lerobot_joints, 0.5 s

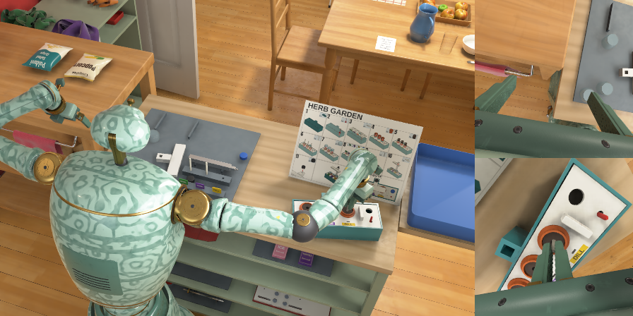R joints 136 89 -108 70 -139 128 -36, 403 -674 108, 0 1 -100, -50 -87 -1, 6. L joints 143 88 -80 144 152 -127 102, 361 332 226, 44 0 -90, 0 -100 0, 110. Torso joints 193. Base. Camera -709 -620 1391, 67 21 -72, 31 -95 2
{"right_j1.pos": 136.3, "right_j2.pos": 88.9, "right_j3.pos": -108.4, "right_j4.pos": 69.5, "right_j5.pos": -139.3, "right_j6.pos": 128.3, "right_j7.pos": -36.0, "right_grip.pos": 5, "left_j1.pos": 142.5, "left_j2.pos": 88.5, "left_j3.pos": -80.2, "left_j4.pos": 144.0, "left_j5.pos": 152.2, "left_j6.pos": -127.1, "left_j7.pos": 102.5, "left_grip.pos": 100, "t1.pos": 193.1, "forward.pos": 0.0, "left.pos": 0.0, "turn_left.pos": 0.0}

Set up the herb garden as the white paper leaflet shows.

{"right_j1.pos": 134.6, "right_j2.pos": 89.4, "right_j3.pos": -109.0, "right_j4.pos": 70.0, "right_j5.pos": -136.4, "right_j6.pos": 124.6, "right_j7.pos": -33.6, "right_grip.pos": 0, "left_j1.pos": 142.5, "left_j2.pos": 88.5, "left_j3.pos": -80.2, "left_j4.pos": 144.0, "left_j5.pos": 152.2, "left_j6.pos": -127.1, "left_j7.pos": 102.5, "left_grip.pos": 100, "t1.pos": 193.1, "forward.pos": 0.0, "left.pos": 0.1, "turn_left.pos": 0.0}
